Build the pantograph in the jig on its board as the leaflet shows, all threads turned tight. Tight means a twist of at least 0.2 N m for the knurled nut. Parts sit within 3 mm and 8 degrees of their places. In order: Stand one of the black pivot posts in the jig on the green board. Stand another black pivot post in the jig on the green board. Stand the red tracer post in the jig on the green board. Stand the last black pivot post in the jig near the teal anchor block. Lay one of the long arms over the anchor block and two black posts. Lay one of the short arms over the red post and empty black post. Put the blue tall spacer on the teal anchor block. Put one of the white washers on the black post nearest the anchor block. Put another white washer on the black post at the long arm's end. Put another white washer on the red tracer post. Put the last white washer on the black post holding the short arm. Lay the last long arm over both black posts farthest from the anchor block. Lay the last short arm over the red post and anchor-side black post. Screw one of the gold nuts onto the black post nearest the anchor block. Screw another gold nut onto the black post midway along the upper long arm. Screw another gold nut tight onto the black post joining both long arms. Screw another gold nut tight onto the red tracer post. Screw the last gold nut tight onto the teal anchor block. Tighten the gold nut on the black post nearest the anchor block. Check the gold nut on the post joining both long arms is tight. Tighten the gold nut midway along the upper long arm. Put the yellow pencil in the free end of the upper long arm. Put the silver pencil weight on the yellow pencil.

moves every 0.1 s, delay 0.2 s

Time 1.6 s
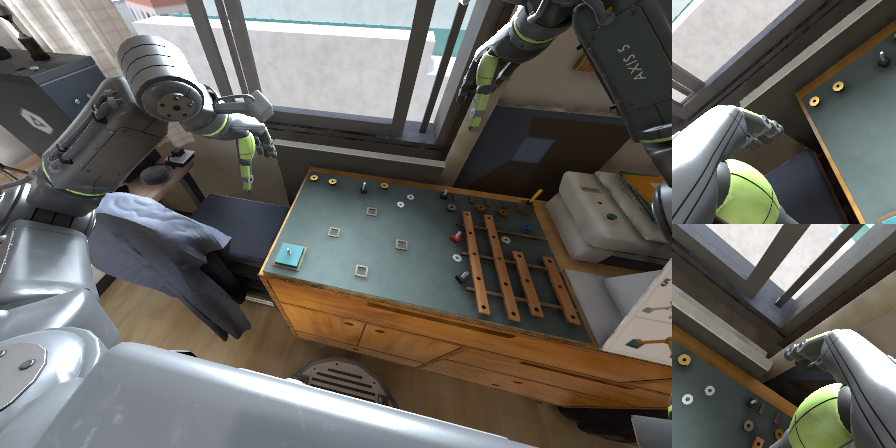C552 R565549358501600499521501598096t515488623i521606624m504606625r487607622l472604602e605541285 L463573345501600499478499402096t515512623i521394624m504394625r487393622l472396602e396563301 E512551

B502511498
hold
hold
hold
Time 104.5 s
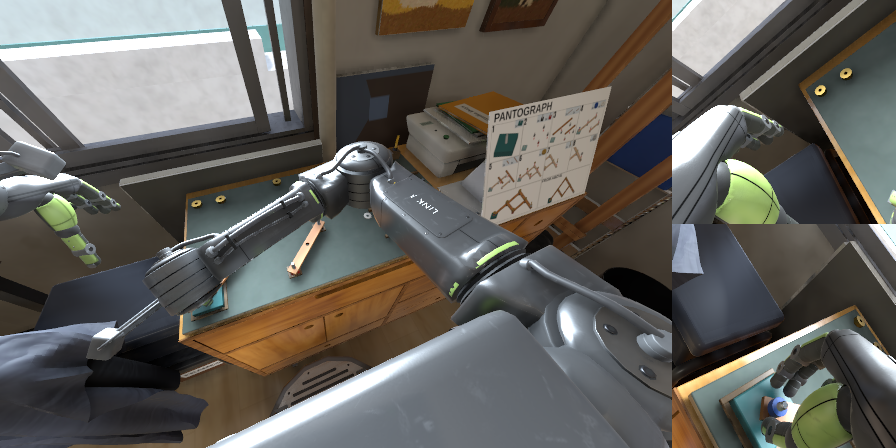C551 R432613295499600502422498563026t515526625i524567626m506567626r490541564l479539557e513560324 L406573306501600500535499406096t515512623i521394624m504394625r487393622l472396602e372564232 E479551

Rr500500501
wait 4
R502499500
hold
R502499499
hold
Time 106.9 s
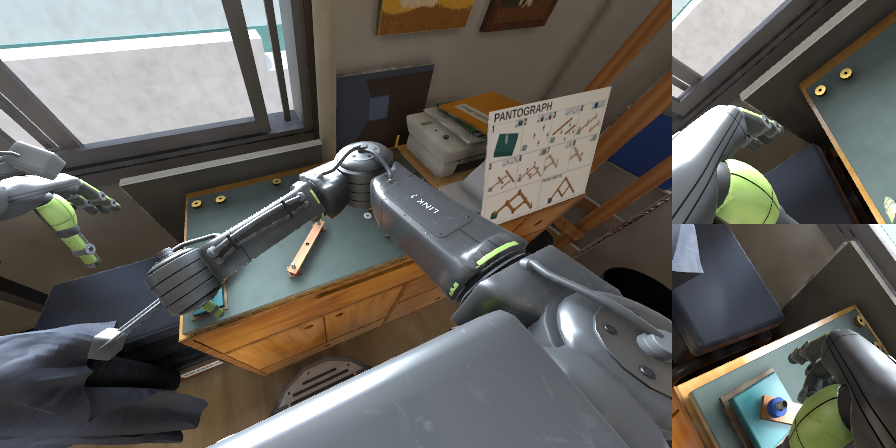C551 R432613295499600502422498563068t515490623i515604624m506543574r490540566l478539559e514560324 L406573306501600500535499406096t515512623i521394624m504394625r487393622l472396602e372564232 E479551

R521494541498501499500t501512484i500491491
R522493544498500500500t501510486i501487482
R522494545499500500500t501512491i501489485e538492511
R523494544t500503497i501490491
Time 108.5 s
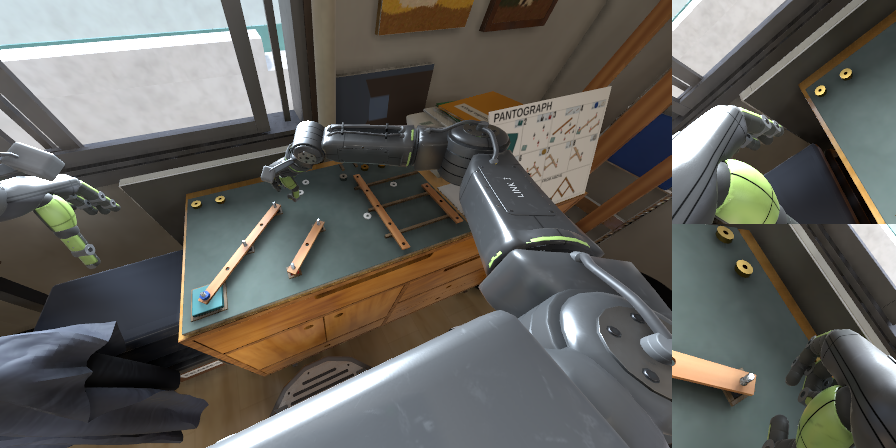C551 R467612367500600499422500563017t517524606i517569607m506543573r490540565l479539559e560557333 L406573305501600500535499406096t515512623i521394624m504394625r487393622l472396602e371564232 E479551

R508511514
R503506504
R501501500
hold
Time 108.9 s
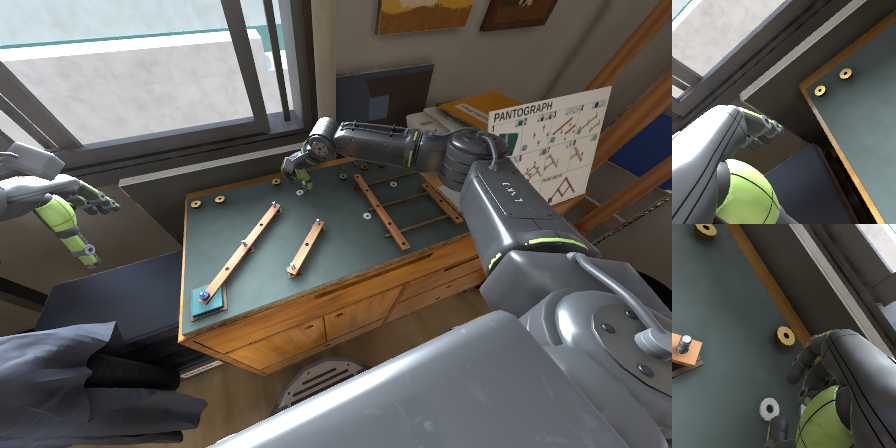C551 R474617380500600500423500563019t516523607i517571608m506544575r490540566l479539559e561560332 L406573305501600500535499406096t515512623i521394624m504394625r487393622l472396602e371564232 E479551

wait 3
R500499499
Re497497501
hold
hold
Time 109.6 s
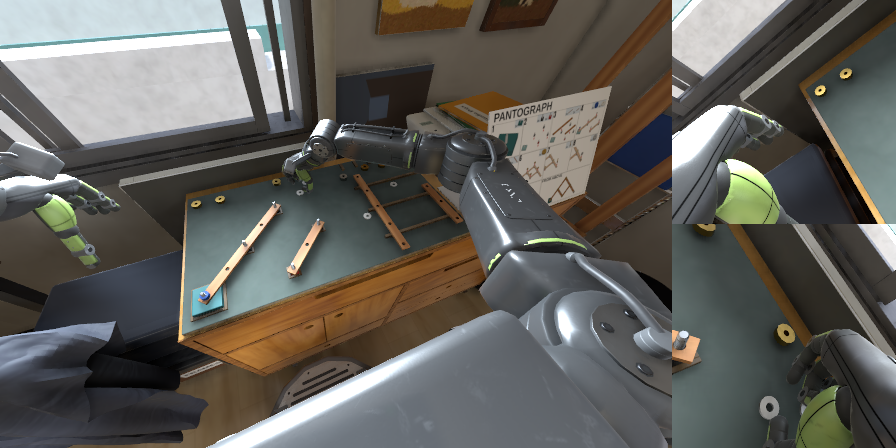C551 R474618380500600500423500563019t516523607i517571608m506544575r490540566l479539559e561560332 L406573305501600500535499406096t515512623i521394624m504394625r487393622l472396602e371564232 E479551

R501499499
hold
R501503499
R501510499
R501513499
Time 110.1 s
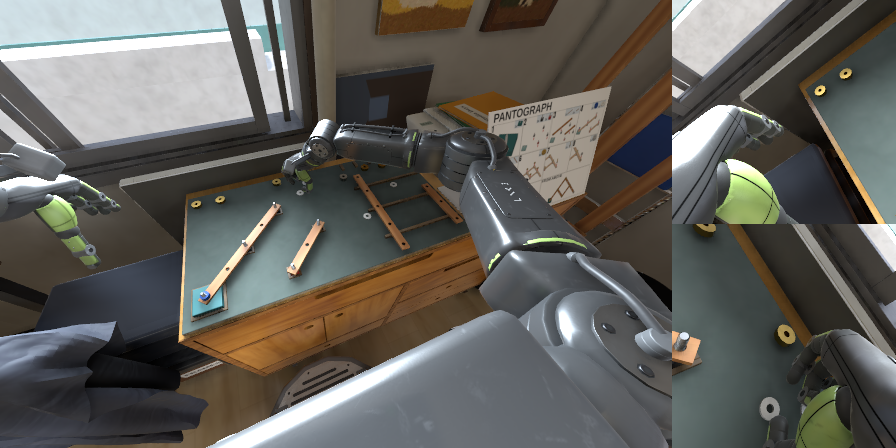C551 R474618380500600500423500563019t516523607i517571608m506544575r490540566l479539559e561559332 L406573305501600500535499406096t515512623i521394624m504394625r487393622l472396602e371564232 E479551

R501512499
R502508499
R502504499
hold
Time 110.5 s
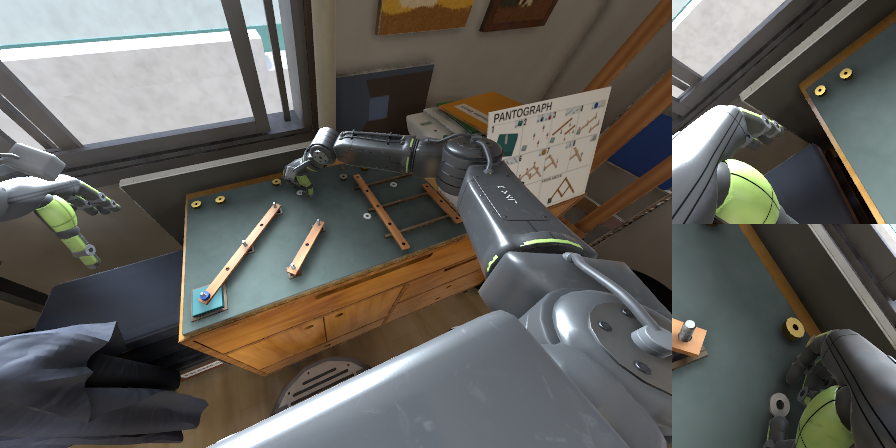C551 R474623380500600500423500563019t516523607i517571608m506544575r490540566l479539559e560562332 L406573305501600500535499406096t515512623i521394624m504394625r487393622l472396602e371564232 E479551

hold
Rt500501500i500499500
R501500499t501505500i501495500
R501499499
hold
Ri500496501
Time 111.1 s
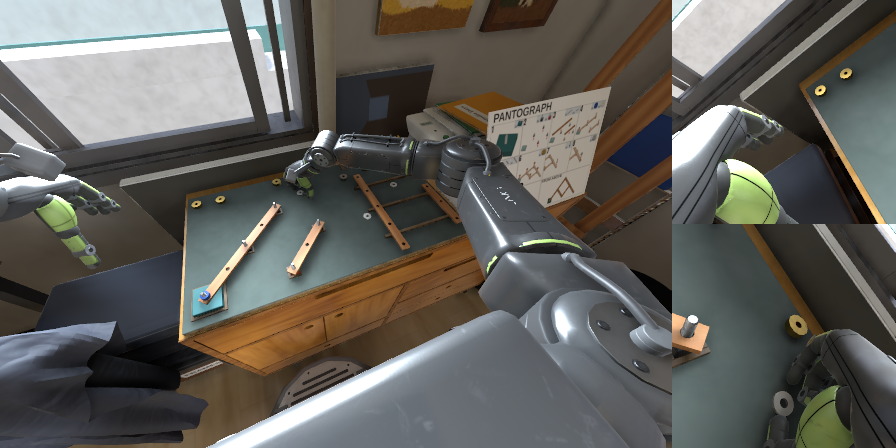C551 R474624380500600500423500563017t517524606i517570607m506544575r490540566l479539559e561563332 L405573306501600500535499406096t515512623i521394624m504394625r487393622l472396602e371564232 E479551

Ri500496501
Rt499496500i500495500
Rt500496500i501495500
Rt500497500i501495500
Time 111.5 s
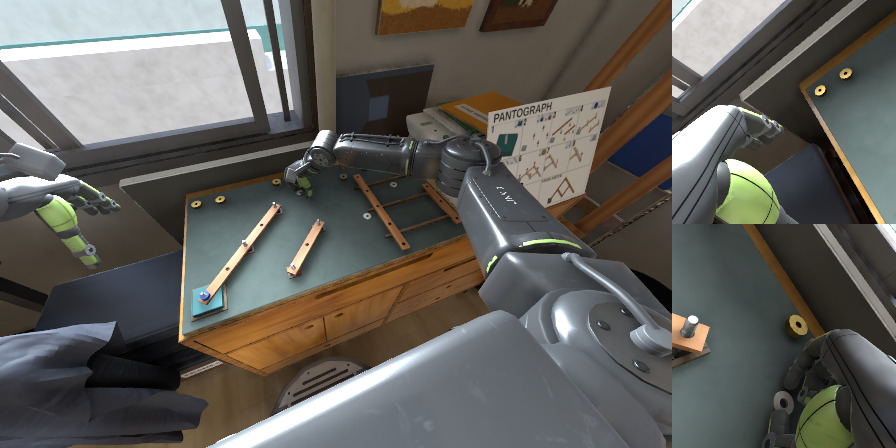C551 R474623380500600500423500563011t517529607i518564608m506544575r490540566l479539559e560563332 L406573305501600500535499406096t515512623i521394624m504394625r487393622l472396602e371564232 E479551

Rt500499500i500495500
Ri500495500
R502500500i500495500
Ri501495500
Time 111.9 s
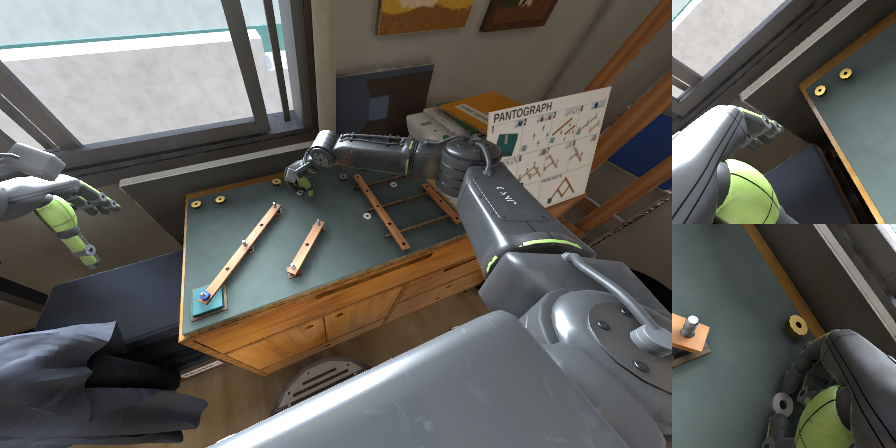C551 R474623380500600500423500563011t517525606i518559608m506544575r490540566l479539559e560563332 L406573305501600500535499406096t515512623i521394624m504394625r487393622l472396602e371564232 E479551

Rt500501500i500499500
Rt500504498i500498498m500500498r500500499l500500499
Rt500505498i500497497m500500497r500500497l500500497
Rm500500497l501500497
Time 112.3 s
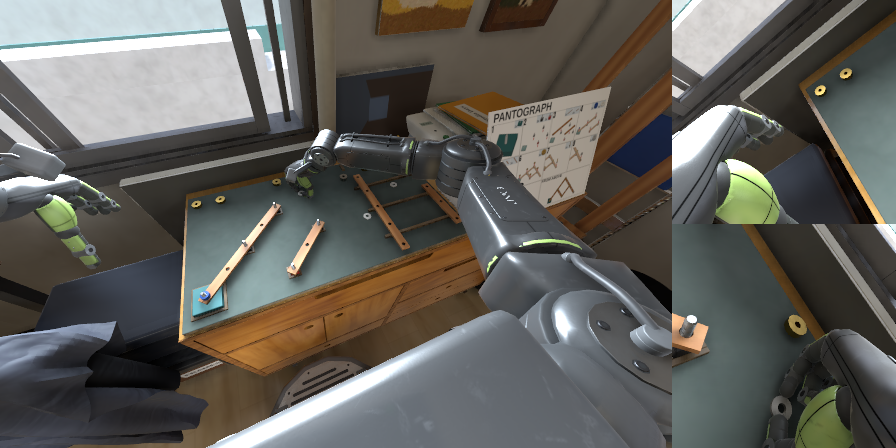C551 R474623380500600500423500563010t517524607i519556608m506544575r490540566l479539559e561563332 L406573305501600500535499406096t515512623i521394624m504394625r487393622l472396602e371564232 E479551

R501497499i501496498m500500497r500500497
R500492498m500500497r500500497l501501498
R498488495
R495486489m500500497r500500497l500500498
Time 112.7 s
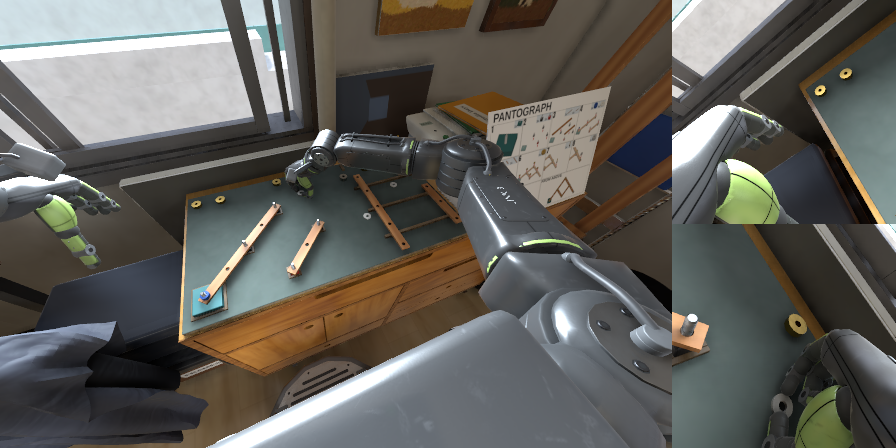C551 R474623380500600500423500563009t517527607i518558608m506544571r490540563l479539557e561562332 L405573306501600500535499406096t515512623i521394624m504394625r487393622l472396602e371564232 E479551

R490484480m500500497l500500498
R484480470e495488502
R480477464m500500497r500501498l500501498
R479477462
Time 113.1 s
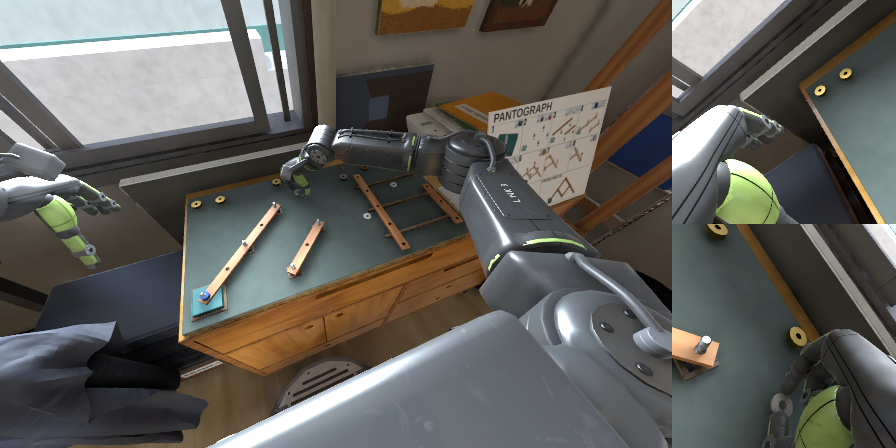C551 R471618375500600500423500563009t517527607i519558608m506544568r490540560l479540554e561560332 L406573305501600500535499406096t515512623i521394624m504394625r487393622l472396602e371564232 E479551

R478481460
R477487458m500501499r499501499
R477493456
R477496456e476494501
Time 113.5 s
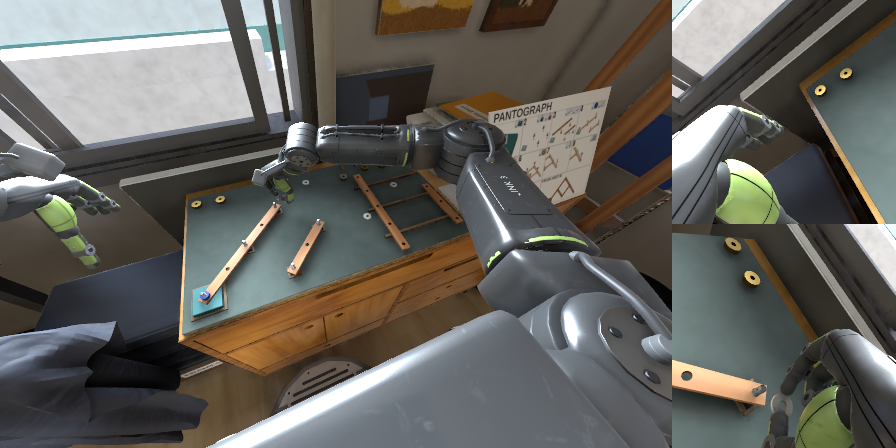C551 R462609359500600500423500563009t517527607i519558608m506544565r491541558l479541552e557555333 L406573305501600500535499406096t515512623i521394624m504394625r487393622l472396602e371564232 E479551

R477497456e472495500 Le500500500
R478498457
R480498464
R488504475
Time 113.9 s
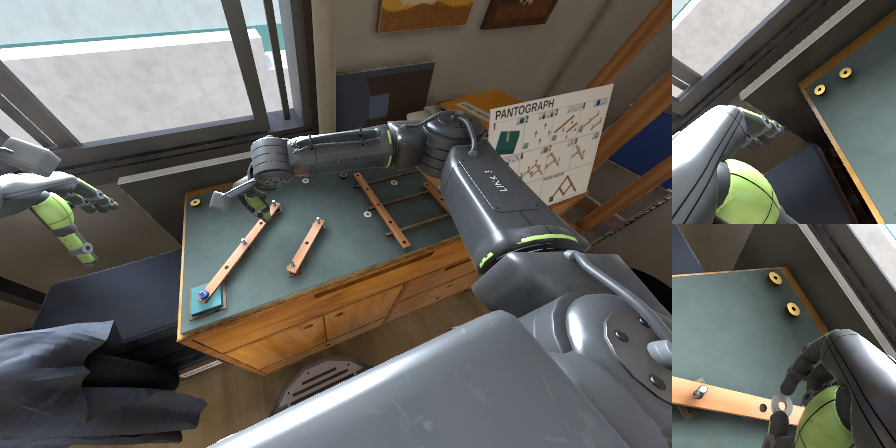C551 R451606340500600500423500563010t517527607i519558608m506545564r490542557l479541552e547553334 L406573305501600499535499406096t515512623i521394624m504394625r487393622l472396602e372563232 E479551

R493502486
hold
R501499498
hold
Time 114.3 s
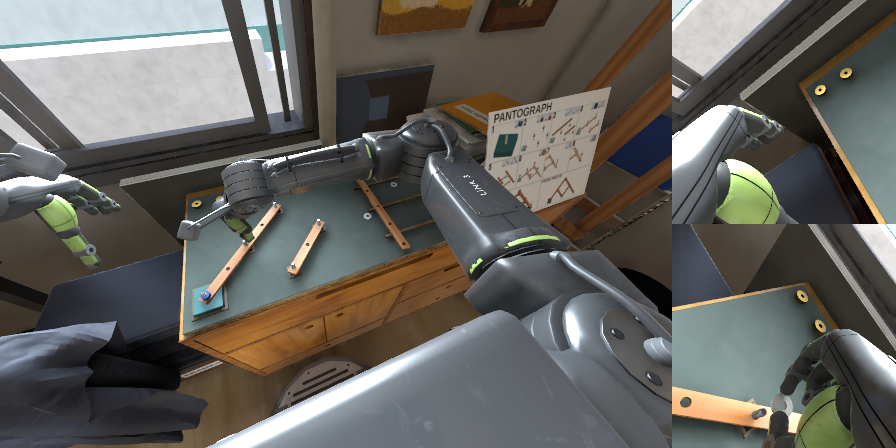C551 R445608329500600500423500563010t517527607i519558608m506545564r490542557l479541552e539555333 L406574306501600500535499406096t515512623i521394624m504394625r487393622l472396602e372564232 E479551

hold
R502508499
R502515499
R502515499
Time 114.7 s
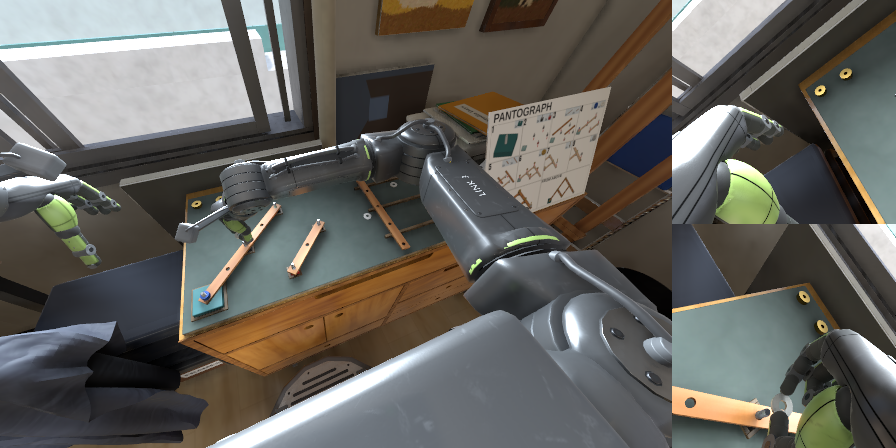C551 R444608328500600500423500563010t517527607i519558608m506545564r490542557l479541552e538555333 L406573306501600500535499406096t515512623i521394624m504394625r487393622l472396602e372564232 E479551

R502511499
R502509499
R502509499
R501508500
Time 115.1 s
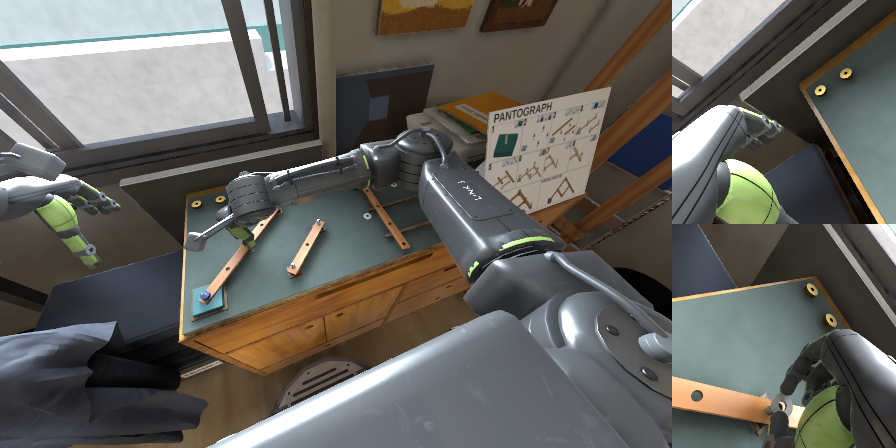C551 R445614328500600500422500563010t517527607i519558608m506545564r490542557l479541552e538558332 L406573306501600500535499406096t515512623i521394624m504394625r487393622l472396602e372564232 E479551

R501507500
R501504499
hold
hold
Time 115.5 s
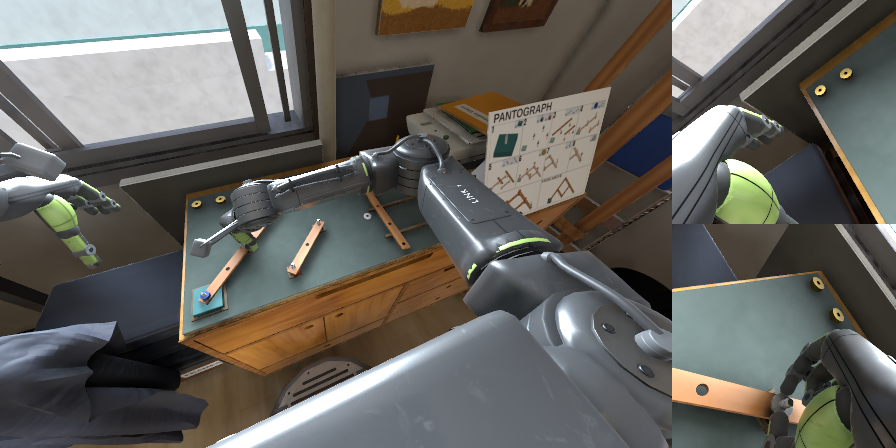C551 R445618328500600500423500563010t517527607i519558608m506545564r490542557l479541552e538561332 L406573306501600500535499406096t515512623i521394624m504394625r487393622l472396602e372564232 E479551

Rt500501500i500497499
Rt500499500i500499500
Rt500498500i500502500
R501500500t500495500i500505500
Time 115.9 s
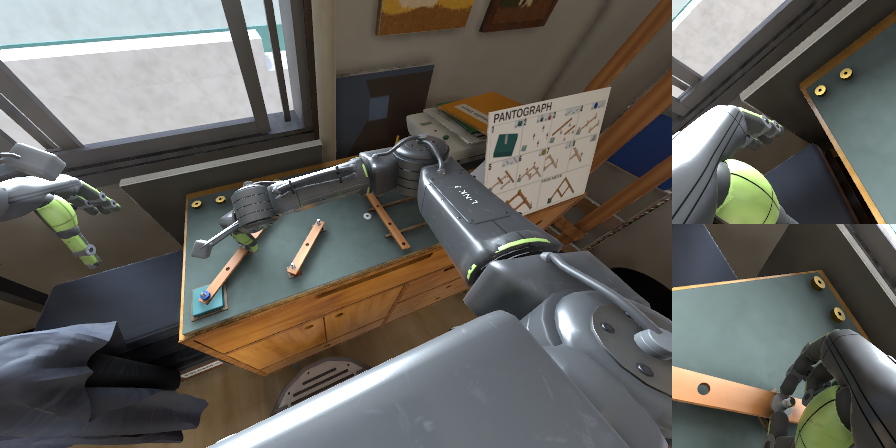C551 R445618328500600500423500563010t517527607i518558608m506545564r490542557l479541552e538561332 L406573306501600500535499406096t515512623i521394624m504394625r487393622l472396602e372564232 E479551

Rt499494500i499512500m500499503r500500502l500500502e497496500
Rm500499505r500498503l501498503
Rt500500499i499506499m500500506r500499506l500499505
Rt500504499m500500506
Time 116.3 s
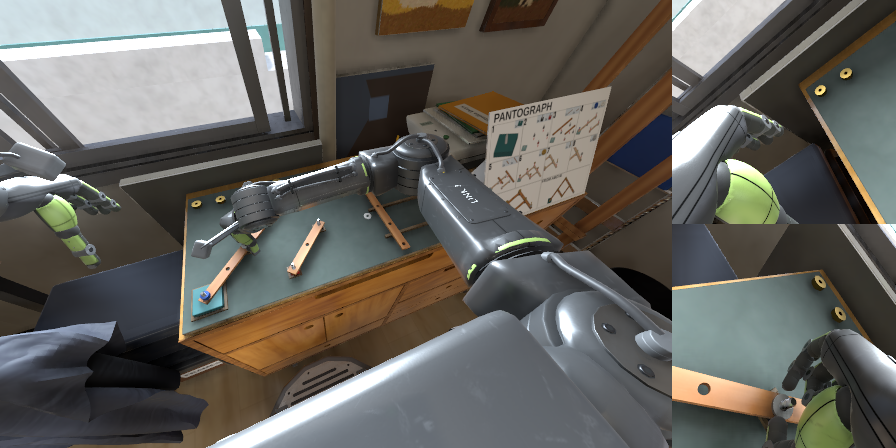C551 R445618328500600500423500563019t517521607i518566608m506544566r490541558l478541553e538560332 L406573306501600500535499406096t515512623i521394624m504394625r487393622l472396602e372563232 E479551

Rm500500505r500500504l500500503
Rt500503500
Rm500500502r500500502l500500502
hold
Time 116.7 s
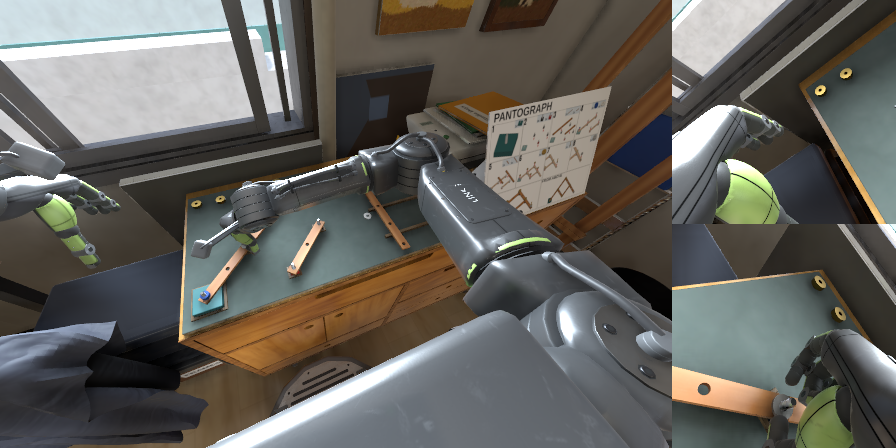C551 R445618328500600500423500563017t517524606i517569607m506544573r490540564l478539558e538560332 L406573306501600500535499406096t515512623i521394624m504394625r487393622l472396602e372564232 E479551

hold
R502488501t500498500i499502500r500500501l501500501
R504479505
R512480520
R519487534
R524490544
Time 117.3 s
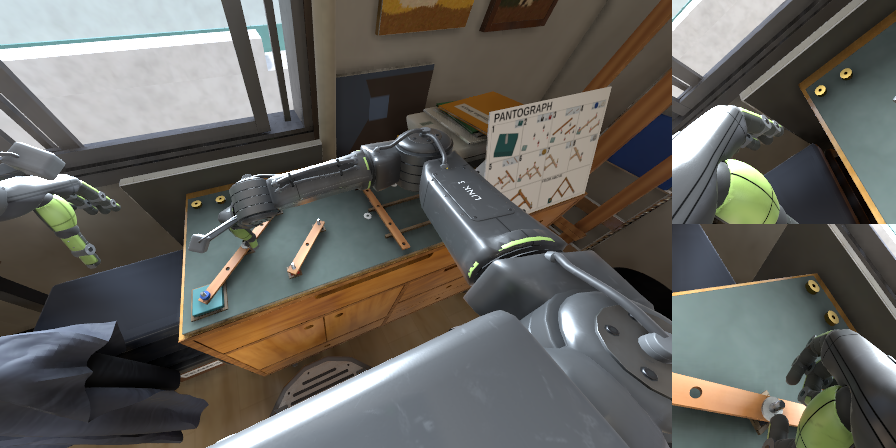C551 R445614329500600500423500563018t517524606i517571607m506544574r490540566l479539560e539558333 L406573306501600500535499406096t515512623i521394624m504394625r487393622l472396602e372564232 E479551

R525493547
R524495547e523496500
R524496546e519495500 Le499500498
R524500546
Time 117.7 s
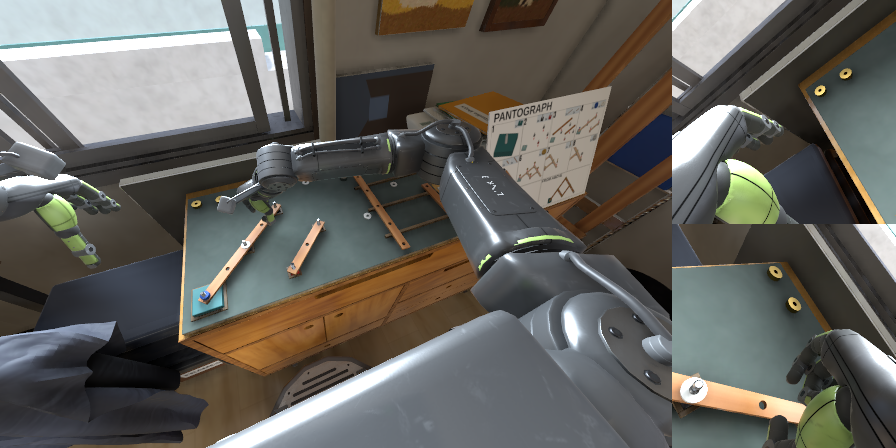C551 R454610347500600500423500563019t517523606i517571608m506544574r490540566l479539560e550555334 L406573306501600500535499406096t515512623i521394624m504394625r487393622l472396602e371564232 E479551

R525505545
R524504546
R524507546
R523508545
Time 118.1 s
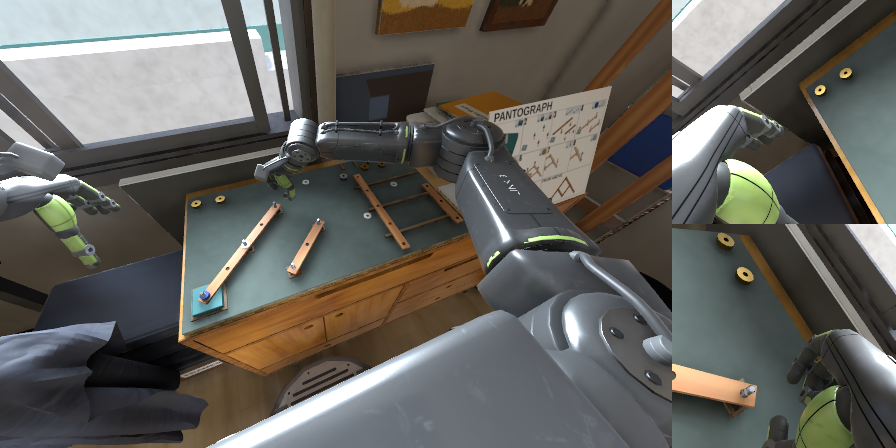C551 R465610367500600500422500563019t517523606i517571608m506544574r490540566l479539560e558555333 L406573305501600500535499406096t515512623i521394624m504394625r487393622l472396602e371563232 E479551

R522508541
R517511530
R510511518
R504507507
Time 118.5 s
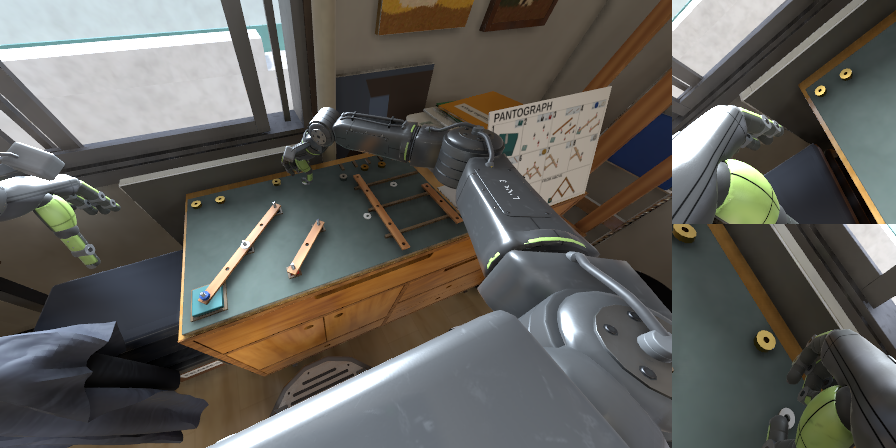C551 R475614387500600499423500563019t517523606i517571608m506544574r490540566l479539560e558558333 L406573305501600500535499406096t515512623i521394624m504394625r487393622l472396602e371563231 E479551

hold
R501499499
hold
R501500499
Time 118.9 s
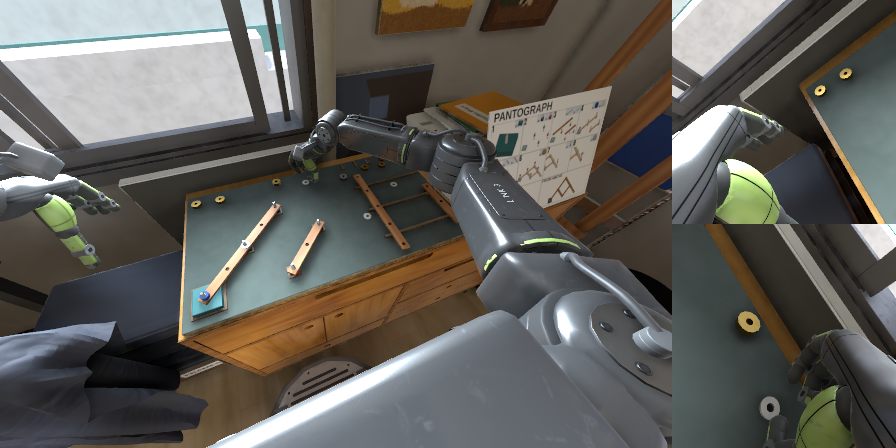C551 R477617392500600500422500563019t517523606i517571608m506544574r490540566l479539560e557561333 L406573305501600500535499406096t515512623i521394624m504394625r487393622l472396602e371563231 E479551

R501505499
R501511499
R501513500e496503500
R501511499
R500505499
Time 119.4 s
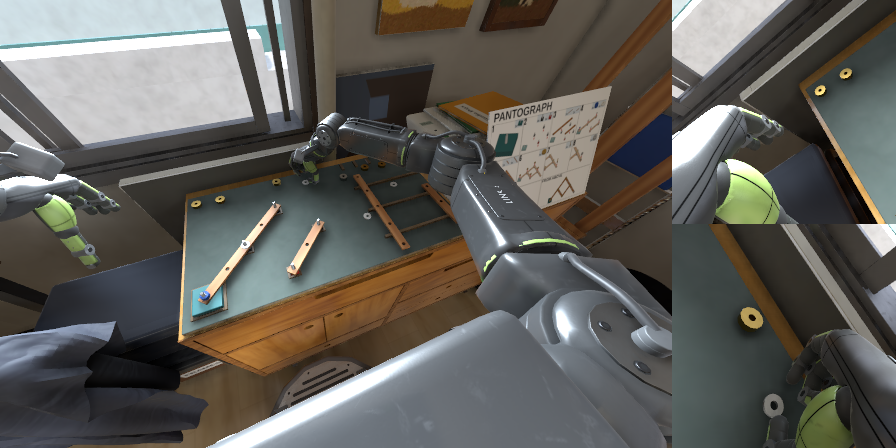C551 R477620392500600500423500563019t517523606i517571608m506544574r490540566l479539560e557562332 L406573305501600500535499406096t515512623i521394624m504394625r487393622l472396602e371563231 E479551

hold
R501499499
hold
Rt501505500i501496500
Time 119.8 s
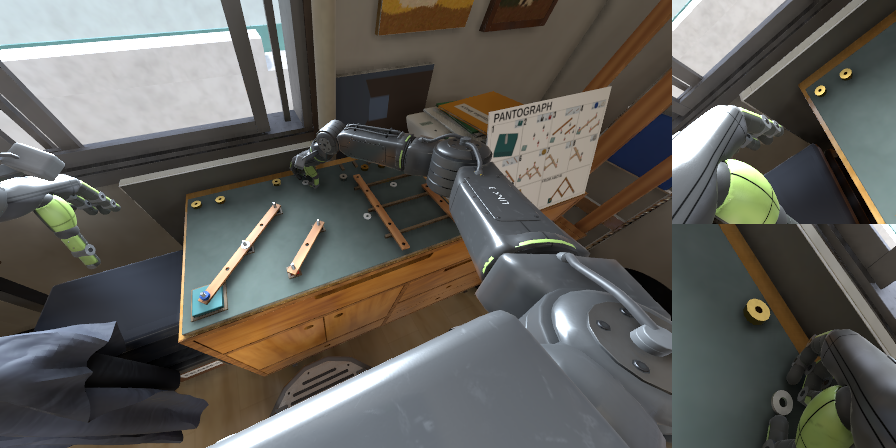C551 R477623392500600500423500563019t517523606i517571607m506544574r490540566l479539560e556563332 L406573305501600500535499406096t515512623i521394624m504394625r487393622l472396602e371563231 E479551

hold
Ri501495500
Ri500496500
Ri500496500
Rt500501500i500496500
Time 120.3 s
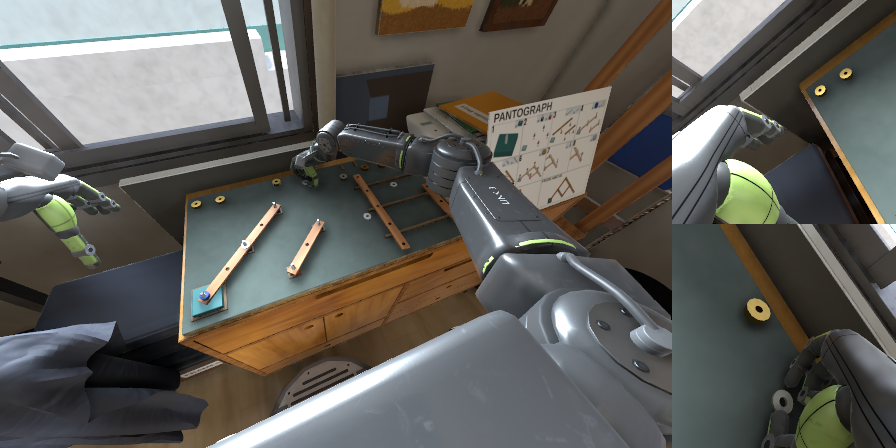C551 R477624392500600500423500563012t518528606i518566607m506544574r490540566l479539560e557563332 L406573305501600500535499406096t515512623i521394624m504394625r487393622l472396602e371563231 E479551

Rt500502500i501496500
Rt500503500i501496500
Rt500504500i500496500
Rt500500499i500499500
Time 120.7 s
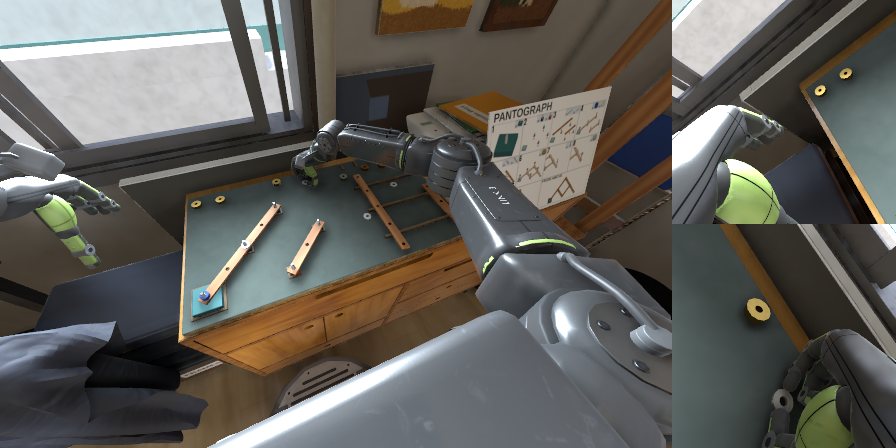C551 R477624392500600500423500563008t518530606i518562607m506544574r490540566l479539560e557563332 L406573305501600500535499406096t515512623i521394624m504394625r487393622l472396602e371563231 E479551

Rt500502498i500497498m500500498r500500498l500500498
Rt500503498m500500497r500500497
Rt500504499i500496498m500500497l501500497
Rm500500497r500500497
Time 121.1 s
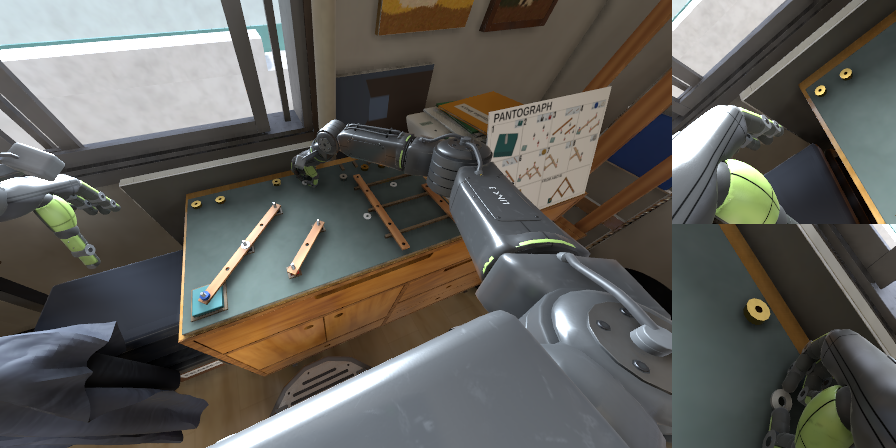C551 R477623392500600500423500563008t518530606i518561608m506544573r490540565l479539559e557563332 L406573305501600500535499406096t515512623i521394624m504394625r487393622l472396602e371563231 E479551

Ri501495498m500500497r500500497l501500498
Rm500500497l500500498
Rm500500497r500500497l500500498
R501499499
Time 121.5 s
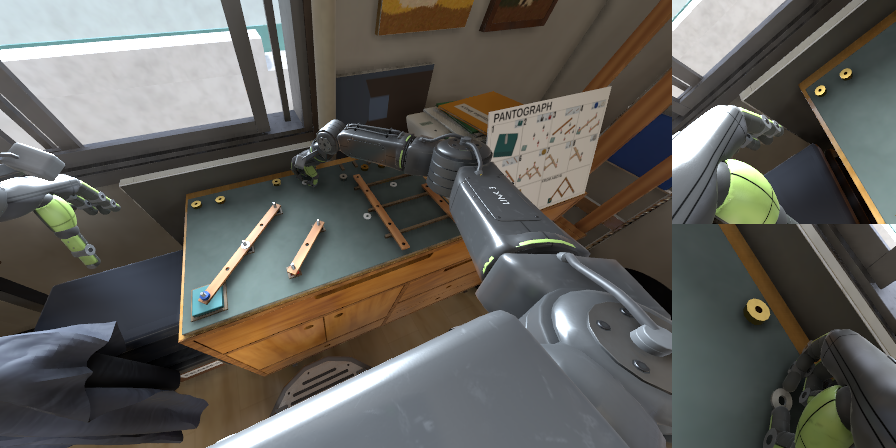C551 R477623392500600500423500563007t518531606i518562608m506544569r490540562l479539556e557563332 L406573305501600500535499406096t515512623i521394624m504394625r487393622l472396602e371563231 E479551

R500495499m500500497r500501497l500501498
R500490497
R497486492
R493486485m500501499r500501499l500501499
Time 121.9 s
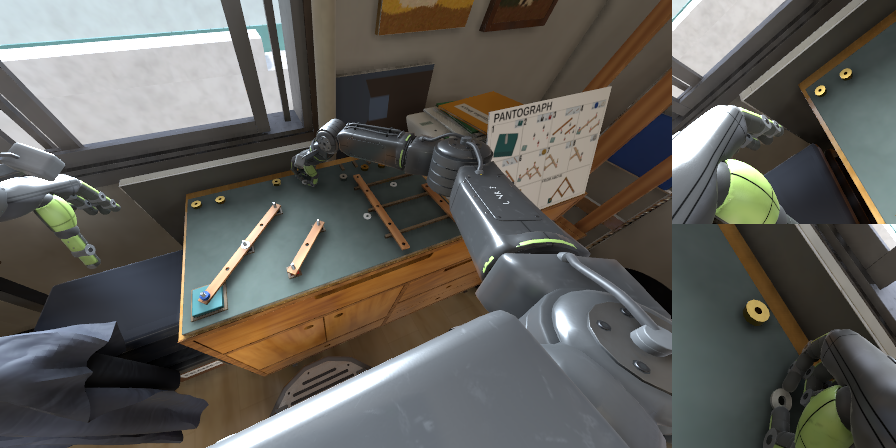C551 R477622392500600500423500563007t518531607i518562608m506544566r490541559l479540554e557562332 L406573305501600500535499406096t515512623i521394624m504394625r487393622l472396602e371563231 E479551

R487484475
R482481466
R479481462
R479482461
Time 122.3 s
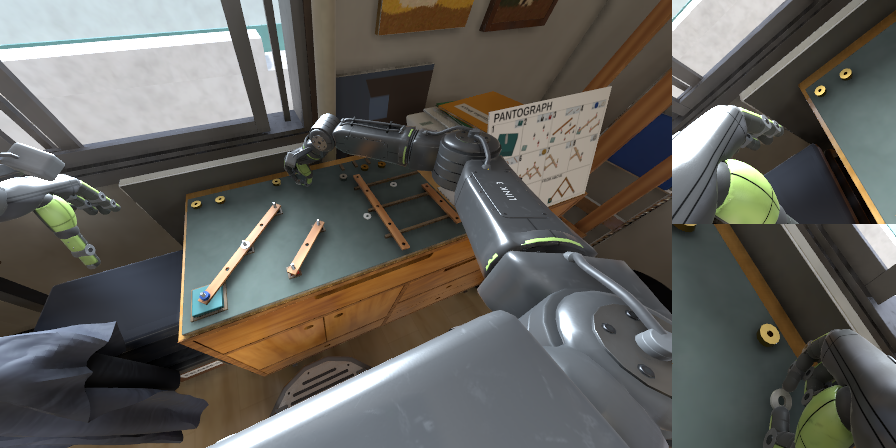C551 R473616384500600500423500563008t518531607i518562608m506545564r490542558l478541553e558559333 L406573305501600500535499406096t515512623i521394624m504394625r487393622l472396602e371563231 E479551

R479484460e490488502
R480486462
R485492471
R490496481
